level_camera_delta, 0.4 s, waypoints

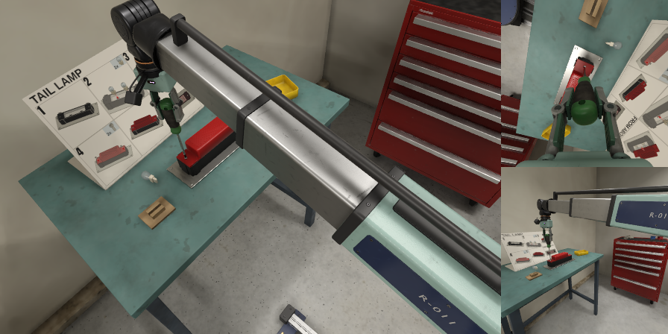R -226 512 584, 0 100 1, -96 0 26, 32. Base. Camera 733, -5 78 62, 100 7 0

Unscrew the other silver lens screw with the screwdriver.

R499502501500384500486 B500500500
